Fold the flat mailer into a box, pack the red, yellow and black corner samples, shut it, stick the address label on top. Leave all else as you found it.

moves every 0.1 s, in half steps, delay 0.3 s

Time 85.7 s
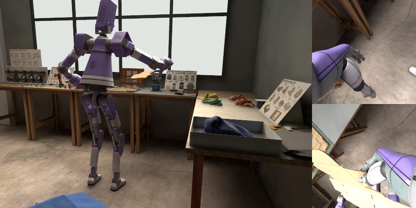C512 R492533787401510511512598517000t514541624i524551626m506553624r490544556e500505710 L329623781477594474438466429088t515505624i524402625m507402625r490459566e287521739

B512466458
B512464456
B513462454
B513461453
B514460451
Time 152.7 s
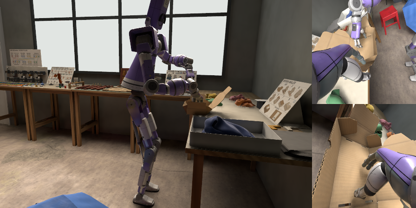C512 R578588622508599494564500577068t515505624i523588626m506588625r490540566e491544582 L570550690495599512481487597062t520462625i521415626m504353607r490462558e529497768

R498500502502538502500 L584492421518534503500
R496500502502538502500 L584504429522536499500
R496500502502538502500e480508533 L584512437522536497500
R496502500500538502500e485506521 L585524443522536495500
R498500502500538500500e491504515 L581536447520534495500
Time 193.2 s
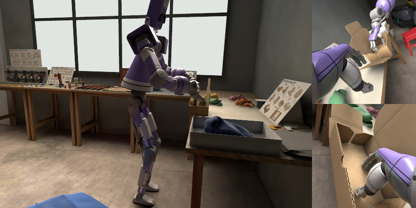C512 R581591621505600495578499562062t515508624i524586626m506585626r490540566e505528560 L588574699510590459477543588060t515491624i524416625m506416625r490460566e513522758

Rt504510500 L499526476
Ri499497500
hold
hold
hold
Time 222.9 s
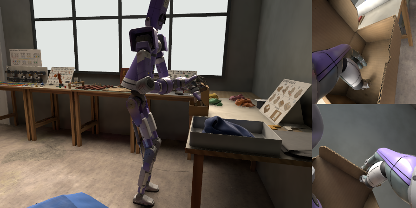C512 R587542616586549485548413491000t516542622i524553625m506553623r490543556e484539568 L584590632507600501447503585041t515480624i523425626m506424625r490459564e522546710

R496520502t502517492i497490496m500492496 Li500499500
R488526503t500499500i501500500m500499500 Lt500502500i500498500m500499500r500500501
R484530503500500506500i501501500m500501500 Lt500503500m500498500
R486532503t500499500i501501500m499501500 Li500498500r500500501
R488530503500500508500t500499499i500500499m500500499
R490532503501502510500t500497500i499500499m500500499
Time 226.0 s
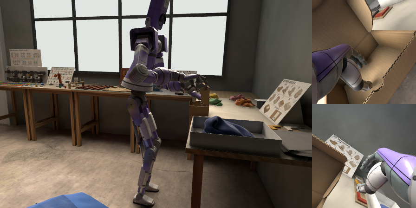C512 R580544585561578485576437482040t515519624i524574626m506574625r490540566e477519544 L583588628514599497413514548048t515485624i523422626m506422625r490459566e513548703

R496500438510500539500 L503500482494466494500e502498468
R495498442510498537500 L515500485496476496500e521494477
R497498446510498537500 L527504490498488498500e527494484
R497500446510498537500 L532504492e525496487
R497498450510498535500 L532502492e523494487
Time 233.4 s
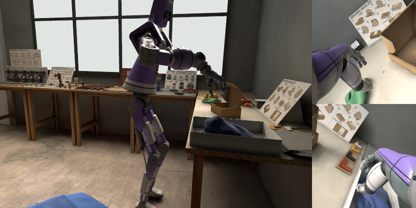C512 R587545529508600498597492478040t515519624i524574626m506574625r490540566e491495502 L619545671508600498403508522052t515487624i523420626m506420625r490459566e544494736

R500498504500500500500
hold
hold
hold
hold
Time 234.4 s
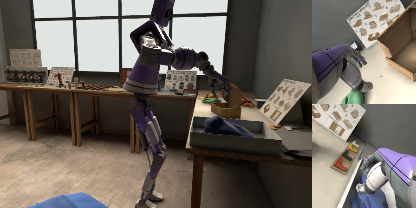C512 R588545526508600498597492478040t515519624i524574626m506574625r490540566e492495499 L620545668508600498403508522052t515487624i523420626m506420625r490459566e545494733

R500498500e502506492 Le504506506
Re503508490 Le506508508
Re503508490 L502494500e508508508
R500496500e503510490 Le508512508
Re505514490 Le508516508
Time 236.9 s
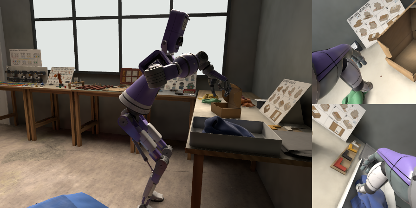C512 R588544526508600498597491478040t515519624i524574626m506574625r490540566e500521493 L620544668508600498403509522052t515487624i523420626m506420625r490459566e555521736

hold
hold
hold
R522538507498500502500t500498501i500502500m500502500
R545572513496500504500t500496501i500504500m500504500
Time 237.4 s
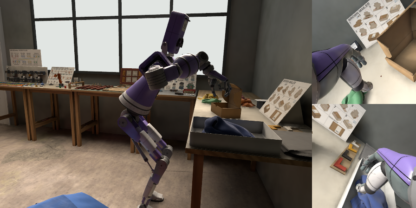C512 R589545526508600498597491478040t515519624i524574626m506574625r490540566e500522492 L620545668508600498403509522052t515487624i523420626m506420625r490459566e555522736

R561590518494500506500t500497500
R563584518492500506500
R565580522490498507500
R567578522490498507500
R567570520492500506500
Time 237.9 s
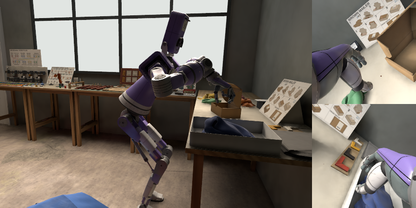C512 R597558528505600495597494478047t515516625i524578626m506578625r490540566e513537496 L620545668508600498403508522052t515487624i523420626m506420625r490459566e555522736

R563562520492500504500
R559552519492500504500
R553540517494500504500 L500500500
R533524510496500502500
hold
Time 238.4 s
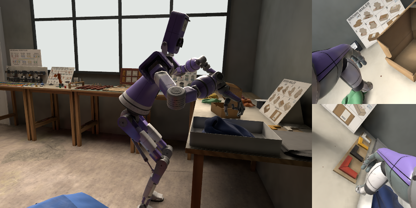C512 R614576533498599488598499479048t515515624i524578626m506578625r490540566e530550506 L620545668508600498403508522052t515487624i523420626m506420625r490459566e555522736

hold
hold
hold
hold
R500522500500498500500t500506500i500494500m500495500
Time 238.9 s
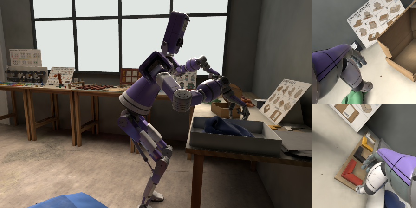C512 R619580535497599486598500479048t515515624i524578626m506578625r490540566e534551509 L620545668508600498403508522052t515487624i523420626m506420625r490459566e555522736

R500540498
R498546498i500494500m500495500
R500536500t500504500i500493500m500495500
R500522502t500504500i500494500m500495500
R500508500i500493500m500495500
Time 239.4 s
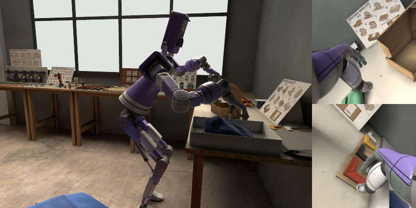C512 R619586535497599486598500480037t515521624i524572626m506573625r490540566e532553509 L620545668508600498403508522052t515487624i523420626m506420625r490459566e555522736

Rt500504500i500493500m500495500
Rt500504500i500493499m500495500
Rt500504500i500492499m500495500
Rt499500500i500497499m500495500
Rm500495500
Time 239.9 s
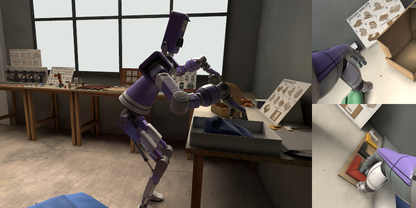C512 R620589535498599486598500480023t515526624i524564626m506565625r490540566e532554509 L620545668508600498403508522052t515487624i523420626m506420625r490459566e555522736

Rt500507499i499496499m500498499
Rt502515496i499493498m500497497r500500497
Rt502521494i498491497m500494496
Rt502518495r500500497
Ri498490497m500492497r500500497
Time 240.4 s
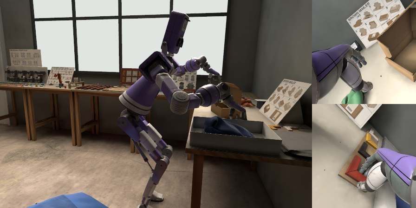C512 R619589535498599486598500480020t515527624i524561626m506562625r490540565e532554509 L620545668508600498403508522052t515487624i523420626m506420625r490459566e555522736

R498500500
R498478500r500500497
R498452500e510476491
R500430498t502518495r500501497
R500422504500498500500
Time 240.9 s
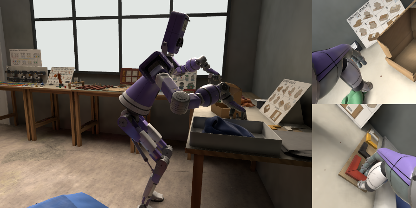C512 R619587535497599486598500480019t515528624i524561626m507562625r490541560e532554509 L620545668508600498403508522052t515487624i523420626m506420625r490459566e555522736

R501434524500486500500
R505450548500474500500r500501499
R504472566500466502500
R504482574500464500500
R503492582500464500500
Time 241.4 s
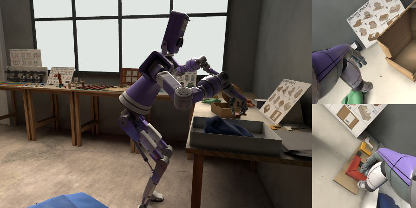C512 R619571539499599486599500489019t515528624i524561626m507562625r490542557e537548508 L620545668508600498403508522052t515487624i523420626m506420625r490459566e555521736

R503496588500466500500
R502500596500466500500
R499500590502470500500
R498500562502480500500
hold
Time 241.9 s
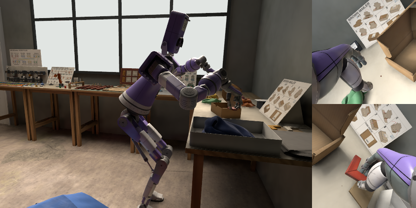C512 R620569560503599485598500519019t515528624i524561626m507562625r490542557e545549515 L620545668508600498403508522052t515487624i523420626m506420625r490459566e555521736

R500500502
Re500494496
hold
hold
hold
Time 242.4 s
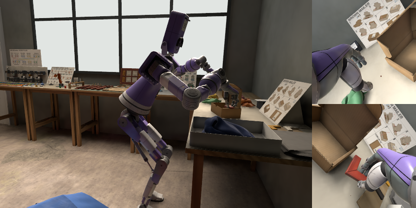C512 R620569568504599487596500528019t515528624i524561626m507562625r490542557e548550517 L620545667508600498403508522052t515487624i523420626m506420625r490459566e555521736

hold
hold
R498500500
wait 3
R486500537
R474498574
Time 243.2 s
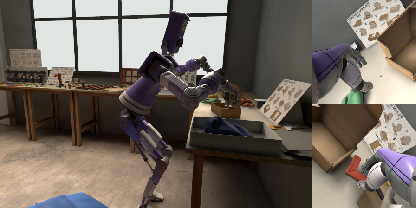C512 R620569568504599487596500528019t515528624i524561626m507562625r490542557e548550517 L620545668508600498403508522052t515487624i523420626m506420625r490459566e555521736

R474498600500500500500t503518495m499493498r500501499
R486498599
R498500600
R508500596
R517500593
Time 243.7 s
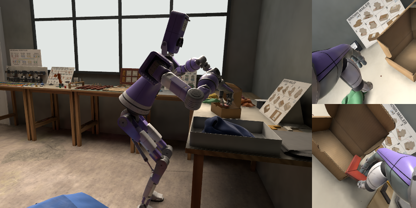C512 R616569586504599487596500528019t515528624i524561626m506562625r490543556e555552527 L620545668508600498403508522052t515487624i523420626m506420625r490459566e555521736

R525500589e544486572
R536504576e543468556
R544508564e537466546
R534522538
R521534519
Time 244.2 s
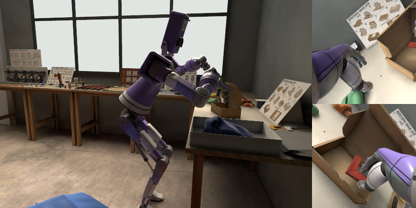C512 R621569609504599486596500527019t516528624i524561626m506562625r490543556e567550545 L620545668508600498403508522052t515487624i523420626m506420625r490459566e555521736

R508552506
R502562502
R500568500
R500566498
R500554498
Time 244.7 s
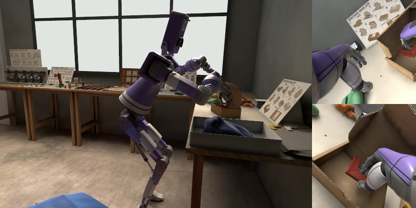C512 R626579614504599486596500528019t516528624i524561626m506562625r490543556e568552549 L620545668508600498403508522052t515487624i523420626m506420625r490459566e555521736

R500536500
R500518500e498502498
hold
hold
R500500500500500500500
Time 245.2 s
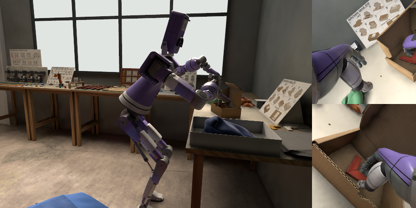C512 R626590614504599487596500527019t516528624i524561626m506562625r490543556e565557549 L620545668508600498403508522052t515487624i523420626m506420625r490459566e555521736

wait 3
Rt501515496i499492498m500494498
Rt501506499i500497499m500497499
Rt500499500i500501500m500501500
Rt500499500
Rt500499500i500502500m500502500
Rt500499500i500503500m500502500
Rt500496500i500506500m500505500
Rt500491500i500514500m500511500r500498505
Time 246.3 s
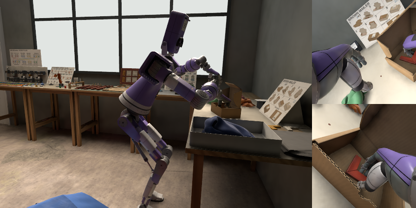C512 R626590614504599487596499527023t515525625i524562626m506563626r490543556e565557549 L620545668508600498403508522052t515487624i523420626m506420625r490459566e555521736

Rt500490500i500518499m500513500r500499505
Rt500494500i499516499r500499505
Ri500506500r500499505
Ri500498501r500499505
R500498500i500495501r500499504
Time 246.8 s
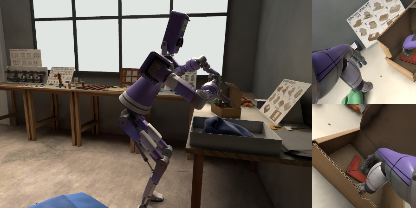C512 R626590614504599487596499527047t515516625i524579625m506576626r490542560e565557549 L620545668508600498403508522052t515487624i523420626m506420625r490459566e555521736

R500480500i500496500
R500456500
R500428500
R500412500
R484418493
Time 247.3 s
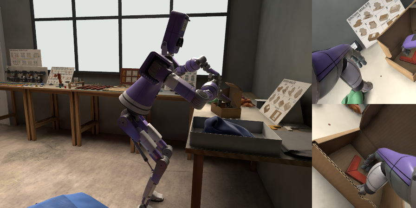C512 R626588614504599487596500527049t515515625i523578626m506579626r490540566e566555549 L620545668508600498403508522052t515487624i523420626m506420625r490459566e555521736

R461434482e511464475
R445460453e495466440
R442482425e473480417
R454500403e452496407
R471506387
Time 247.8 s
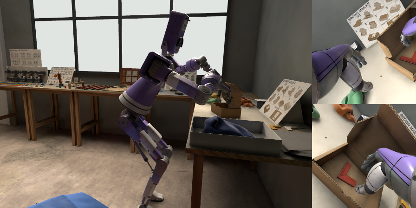C512 R621569612505599487596499528048t515515625i524578625m506579626r490540566e569547543 L620545668508600498403508522052t515487624i523420626m506420625r490459566e555521736

R491508382
R501506382
R526506392e444496441
R552506399
R569508406498502502500
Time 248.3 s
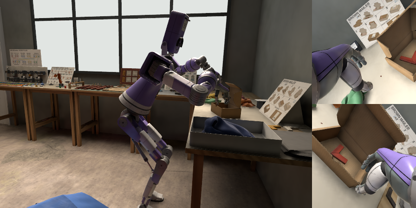C512 R613569586505599487596499528048t515515625i524578625m506579626r490540566e553546520 L620545668508600498403508522052t515487624i523420626m506420625r490459566e555521736

R575506407498504500500
R577504413500508500500
R583504415500512500500
R587506417500516498500
R588506423500518498500
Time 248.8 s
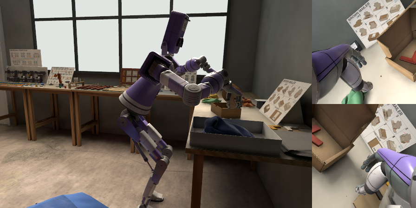C512 R628570561503599486597500526048t515515625i524578625m506579626r490540566e548543514 L620545668508600498403508522052t515487624i523420626m506420625r490459566e555521736

R590506423500520498500
R590508425498522498500
R586516427498520498500
R578520433498518498500
R563532444498514498500
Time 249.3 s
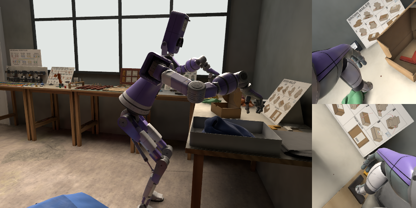C512 R650572539501599487599501511048t515515625i524578625m506579626r490540566e558539521 L620545668508600498403508522052t515487624i523420626m506420625r490459566e555521736

R550542457498510498500
R531534474498506498500
R514514491
hold
hold
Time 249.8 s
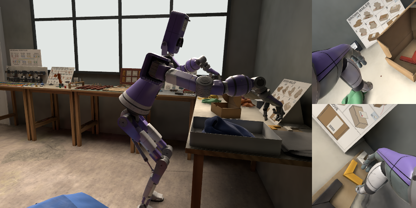C512 R666580524499599487600501499048t515515625i524578625m506579626r490540566e569534534 L620545668508600498403508522052t515487624i523420626m506420625r490459566e555521736

hold
hold
hold
R500500502
hold
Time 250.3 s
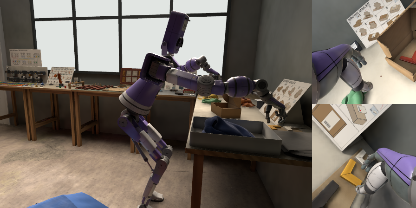C512 R667580524500599486600500498048t515515625i524578625m506579626r490540566e569534534 L620545668508600498403508522052t515487624i523420626m506420625r490459566e555521736

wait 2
R500522502500498500500t500504500i500496500m500495500
R500542502500496500500t500505500i500495500
R500546502t500505500i500495500m500494500
R502534500t500505500i500495500m500494500
R500520500t500504500i500495500m500494500
Rt500505500i500495500m500494500
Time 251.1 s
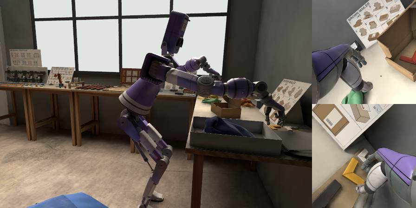C512 R667586525499599486600500500040t515519625i524574625m506574626r490540566e569536536 L620545668508600498403508522052t515487624i523420626m506420625r490459566e555521736

Rt500505500i500495500m500494500
Rt500505500i500495500m500494500
Rt500506500i500494500m500494500
Rt499501500i500494500m500499500
Ri500494499m500500499
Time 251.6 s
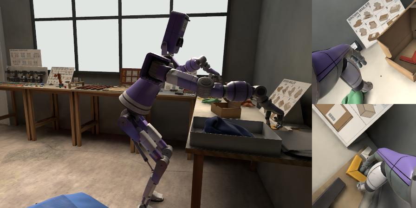C512 R667589525500599486600500500025t515526625i524568626m506565626r490540566e569537536 L620545668508600498403508522052t515487624i523420626m506420625r490459566e555521736

Ri500496500
Rt501510498i500497499m500494498r500500499
Rt502518495i499495498m500491497r500500497
Rt502522494i499492497m499490497
Rt502520494m499490496r500500497
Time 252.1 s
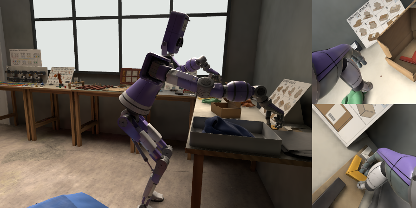C512 R667589525500599486600500500022t515526625i524562626m506563625r490540566e569537536 L620545668508600498403508522052t515487624i523420626m506420625r490459566e555521736

R500498498i498491497r500500497
R500476498r500500497
R500450500r500500497
R498424502e497470478
R492418504i499491497r500501497e492470472
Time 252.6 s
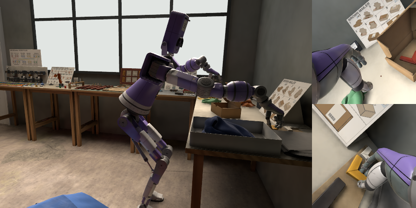C512 R667588524500599486600500500019t516529625i523562625m506562626r490540561e569537536 L620545668508600498403508522052t515487624i523420626m506420625r490459566e555521736

R469436520500494500500e473494453
R442462535502490500500e452522437
R421480549502488500500t501519494r500501499e440532431
R413486555500488502500
R413492561500486502500
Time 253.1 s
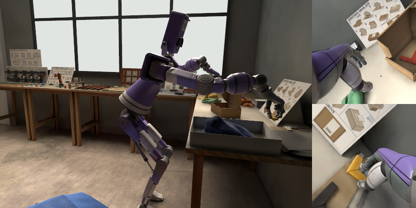C512 R663572527501599485600500502019t516529625i523562625m506562626r490541557e564534526 L620545668508600498403508522052t515487624i523420626m506420625r490459566e555521736

R414496565502486502500r500501499
R418498567502486502500
R420500573502486502500
R426502578500486502500
R431502584500486502500
